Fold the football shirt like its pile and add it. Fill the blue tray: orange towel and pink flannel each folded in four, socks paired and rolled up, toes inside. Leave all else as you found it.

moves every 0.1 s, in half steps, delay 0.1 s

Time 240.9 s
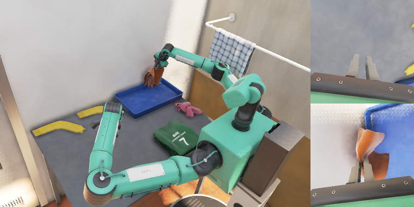C538 R519734647469587539555549432008e619694584 L460737470488598513466484593017e468692369

R495536509501500503500
R497536505
R502532501
R506530494
R515528486
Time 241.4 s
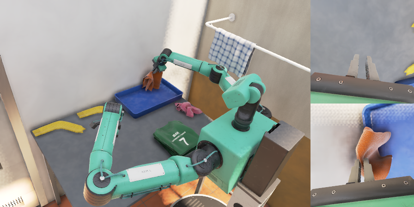C538 R518744649469587539554550432008e619699584 L460737470488598513466484593017e468692369

R521526480
R525524477
R524524474
R522526478
R521526480
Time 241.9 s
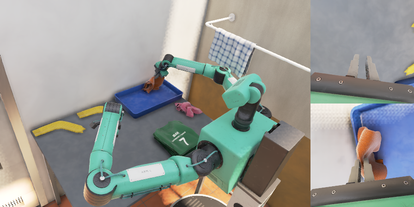C538 R523752643468586539554550433008e628701587 L460737470488598513466484593017e468692369

R519526479
R518526480
R516526479
R519528479
R519528479
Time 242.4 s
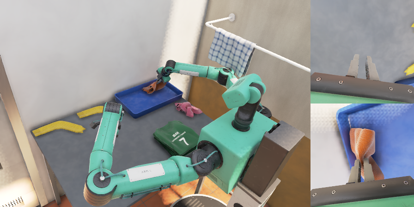C538 R527758638468586539554550433008e634703589 L460737470488598513466484593017e468692370

R519526479
R519524479
R519524479
R519526479
R519524479
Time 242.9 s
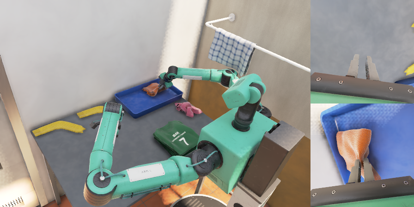C538 R532766632468586539554550433008e640706590 L460737470488598513466484593017e468692370

R518520480
R516518484
R512514486
R509510489
R506504494
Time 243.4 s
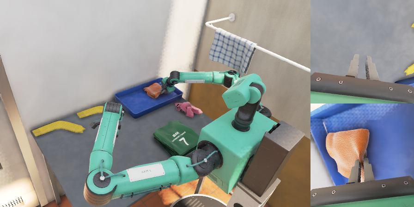C538 R536772628468586539554550433008e644709590 L460737470488598513466484593017e468692370

hold
R503498499
hold
hold
R503498499
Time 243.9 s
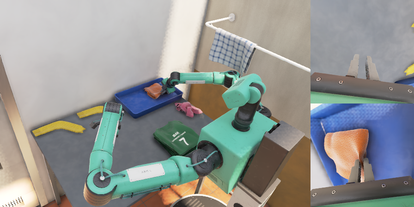C538 R536773627468587539554550433008e645709590 L460737470488598513466484593017e468691370

hold
hold
hold
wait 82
R497490505
R490478513
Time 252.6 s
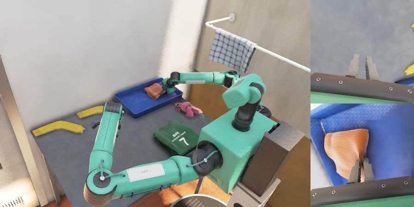C538 R536773627468587539554550433008e644709590 L460737470488598513466484593017e468692370

R485468519
R481462521
R479456520
R483456518
R488458514e474476497
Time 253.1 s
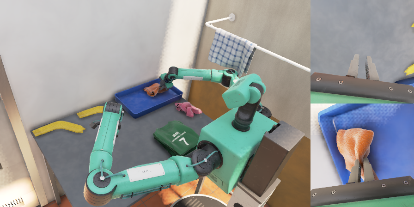C538 R532765632468587539554550432008e640706590 L460737470488598513466484593017e468691370

R490456510501498498500e477478496
R490452506501490498500e483486497
R487452499498482499500e483486497
R484448496498478499500
R483446490498476496500
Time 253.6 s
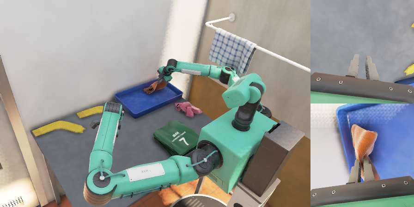C538 R528753635467587536560549436008e636700589 L460737470488598513466484593017e468692370

R480446486498476496500
R478452483498476496500
R477460480497476498500
R477466480498476499500
R477476480500474500500
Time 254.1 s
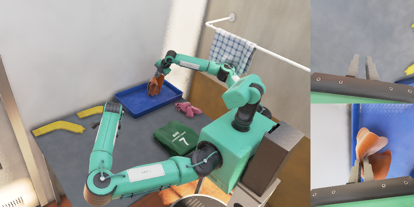C538 R521740631463589525574545450008e631696588 L460737470488598513466484593017e468692370

R478484478500472500500
R477490475500472500500
R475490474501472503500
R474490473501472503500
R472490472501472503500
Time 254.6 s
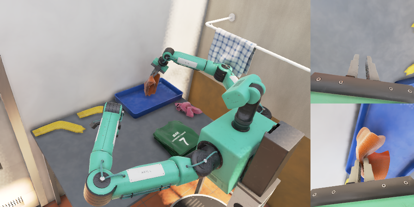C538 R514736625457589515584545470008e626696586 L460737470488598513466484593017e468692370

R468492471501472503500
R470494472501472503500
R469494469500472504500
R469494469500472504500
R469494469501470503500
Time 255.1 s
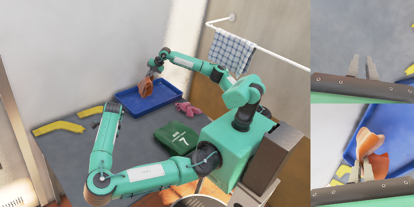C538 R505734617453588503588547493008e619697584 L460737470488598513466484593017e468692370

R470494472501472503500
R470496472501472503500
R472498472501472503500
R468504475500472504500
R465512477500472504500
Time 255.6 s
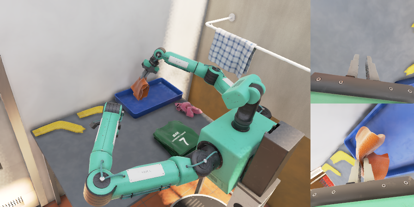C538 R496734609452587491585549516008e609699580 L460737470488598513466484593017e468692370

R461518480500472504500
R463522484501472503500
R474524490501474503500
R485524494501478503500
R498514496501486503500
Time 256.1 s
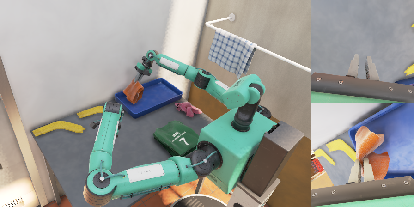C538 R485740605453585476576552539008e588701566 L460737470488598513466484593017e468692370

hold
R508498498
hold
R505498496500500500500
hold
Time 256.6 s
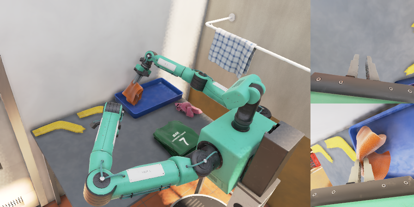C538 R485742605454585475574553542008e586701565 L460737470488598513466484593017e468692370

hold
R520512505
R533526512
R542532519
R544528520
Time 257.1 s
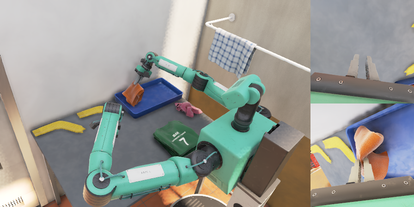C538 R488746607454585475574552541008e593705571 L460737470488598513466484593017e468692370

R543526518
R538522517
R540522518
R542522519
R542520519
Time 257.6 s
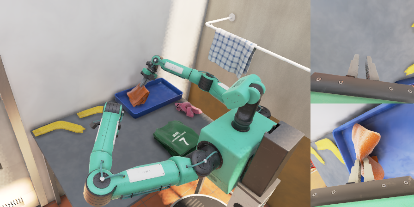C538 R497752612454585475574552541008e603710577 L460737470488598513466484593017e468692369

R540520518
R541518521
R541518521
R540518518
R542520519
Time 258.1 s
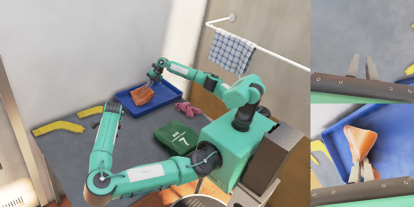C538 R508758618454585475574553541008e613714582 L460737470488598513466484593017e468692370

R541520521
R539520520
R539520520
R542518519
R542516519
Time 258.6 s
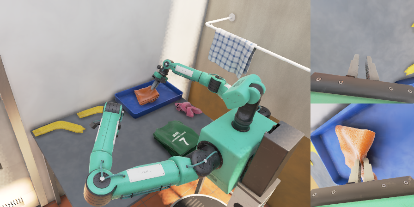C538 R518764623454585475574553541008e621717585 L460737470488598513466484593017e468692369

R541514521
R543514522
R544512520502500497500
R544510520
R544508520502498497500
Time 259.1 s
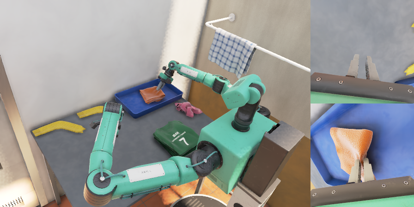C538 R529769629455586475575552541008e629720587 L460737470488598513466484593017e468692370

R544510523503498495500
R543508522503500495500e510494503
R541506521502500497500e510494503
R536502518
R528504511502500497500
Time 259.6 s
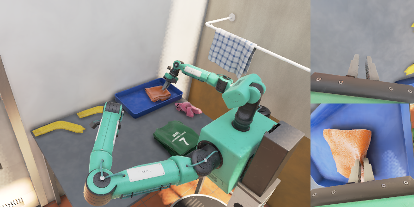C538 R541772636458588477577548543008e636719588 L460737470488598513466484593017e468692370

R521500507
R511498504
hold
hold
hold
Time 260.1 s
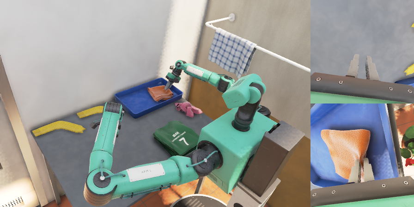C538 R545772638459588477577547543008e637719589 L460737470488598513466484593017e468692370

hold
hold
hold
R502498497
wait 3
R496488495501498498500
R489478491503498495500
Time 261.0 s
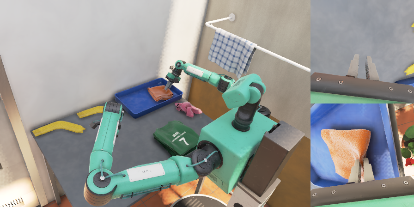C538 R545772638459589477577546543008e637719589 L460737470488598513466484593017e468692370

R483470486504498493500
R481464485507498492500
R480458486507498492500
R484458488506496490500
R489458491506496490500
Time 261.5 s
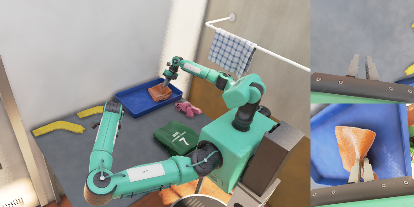C538 R539762634467592481580538547008e631712588 L460737470488598513466484593017e468692370

R494456494506498490500
R499454497510498490500
R504456498514496487500
R504454498515494486500
R504452498515496486500
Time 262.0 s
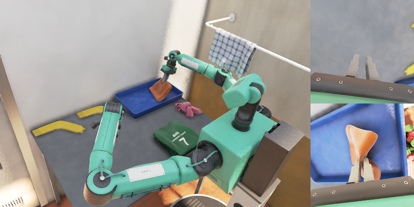C538 R538750634478597490581524553008e627703587 L460737470488598513466484593017e468692370

R503452499516496484500
R503454499515496486500
R504456498514496487500
R504462498513496489500
R503470499510496490500
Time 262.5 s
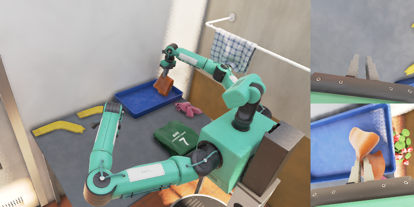C538 R538740634489599501581508558008e624696586 L460737470488598513466484593017e468692370

R503476499508498493500
R503486499
hold
hold
hold
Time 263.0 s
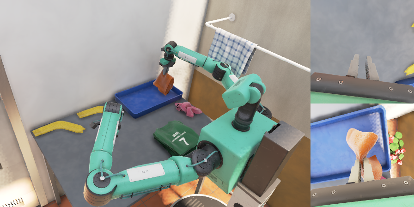C538 R538736634493600506581502559007e623693585 L460737470488598513466484593017e468692370

hold
hold
hold
hold
hold
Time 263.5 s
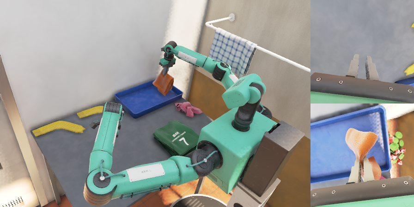C538 R538736634493600506581502559007e623693585 L460737470488598513466484593017e468692369

hold
R504500500
hold
hold
hold
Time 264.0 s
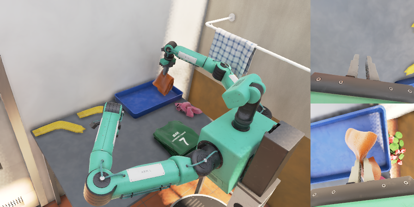C538 R538736634493600506581502559007e623693585 L460737470488598513466484593017e468692369

hold
hold
hold
hold
hold
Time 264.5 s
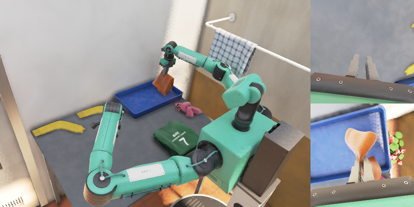C538 R538736634493600506581502559007e623693585 L460737470488598513466484593017e468692369

hold
hold
hold
hold
hold
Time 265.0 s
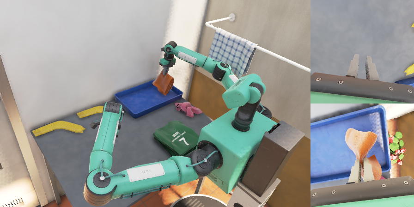C538 R538736634493600506581502559007e623693585 L460737470488598513466484593017e468692369

hold
hold
hold
hold
hold
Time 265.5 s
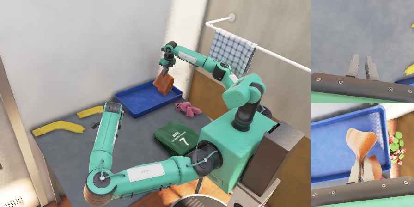C538 R538736634493600506581502559007e623693585 L460737470488598513466484593017e468692370

hold
hold
hold
hold
hold
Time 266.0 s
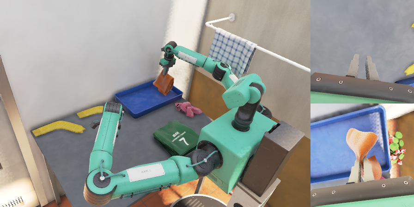C538 R538736634493600506581502559007e623693585 L460737470488598513466484593017e468692370

hold
hold
hold
hold
hold
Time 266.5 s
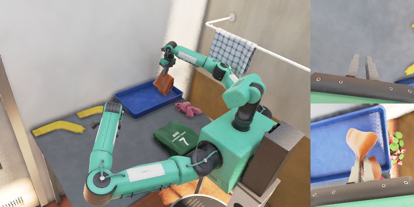C538 R538736634493600506581502559007e623693585 L460737470488598513466484593017e468692370

hold
hold
hold
R514500508500498496500
R527502518499498493500
R532508525499498490500
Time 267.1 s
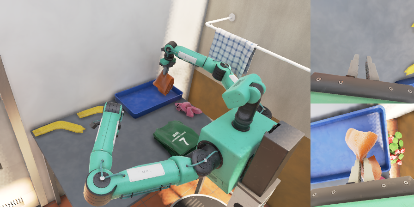C538 R539736635494600506580501559007e622693585 L460737470488598513466484593017e468692369

R534512526498496487500
R526514519499496486500
R515516511501498487500
R504520498505498487500
R494522490510500487500
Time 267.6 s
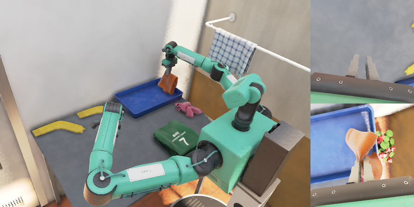C538 R545740641505600504579493561007e618693584 L460737470488598513466484593017e468692369

R486524485512500486500
R481526480511500485500
R479524476510500487500
R480524479509500489500
R481524480508500491500
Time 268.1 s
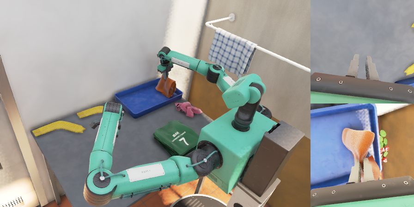C538 R540748636518597514576477560007e610696580 L460737470488598513466484593017e468692370

R483522481507500492500
R483522481507500492500
R481522480507500492500
R481522480506500494500
R480520479506500494500
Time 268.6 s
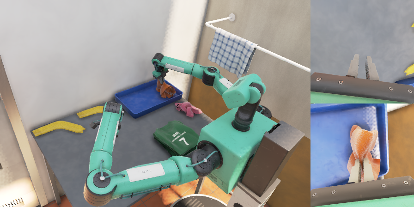C538 R534755631526595520574468559007e603699577 L460737470488598513466484593017e468692369

R481520480507500492500
R481522477507500492500
R482522478506500494500
R481518480506500494500
R480518479506500494500
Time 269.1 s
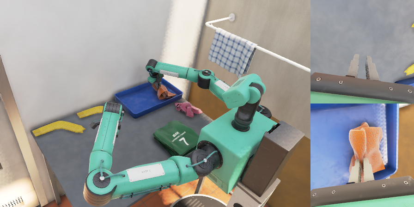C538 R528761625531592525572460557007e595703572 L460737470488598513466484593017e468692370

R479520476
R481520477502500497500
R480518479502500497500
R478518478505500496500
R481518477
